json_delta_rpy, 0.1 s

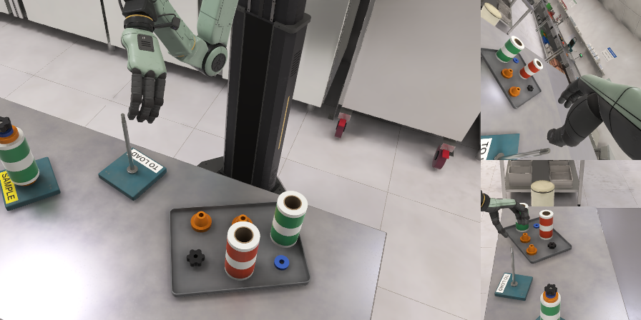R 532 86 276, 40 1 -92, 46 87 21, 65, tips 19 14 149, 27 99 150, 5 99 150, -16 99 145. Camera 1019 675 917, -57 -37 -73, -60 80 7

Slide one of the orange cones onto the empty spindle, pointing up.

{"arm": {"position": {"x": 0.2, "y": 12.0, "z": -8.3}, "rotation": {"roll": -0.7, "pitch": -1.3, "yaw": 3.9}}}
